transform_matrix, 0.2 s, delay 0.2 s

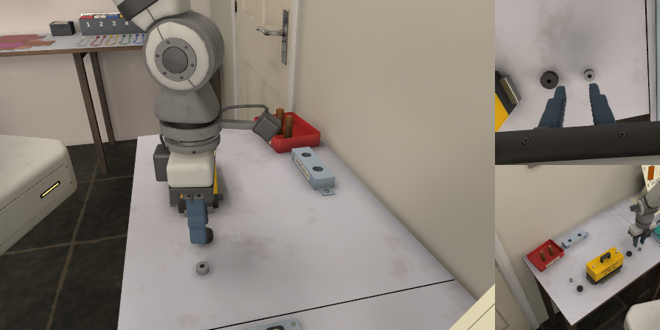R 463 40 885, -2 0 -100, 26 -97 0, 29. Base. Camera 605 -312 1182, -18 86 -49, 98 20 -1
matrix: 0.967 0.255 -0.015 0.463 0.255 -0.967 0.001 0.040 -0.015 -0.005 -1.000 0.885; gripper: 0.029
base: 0.000 0.000 0.000

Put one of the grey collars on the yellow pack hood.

matrix: 0.998 0.059 -0.008 0.470 0.059 -0.998 0.000 0.021 -0.008 0.000 -1.000 0.864
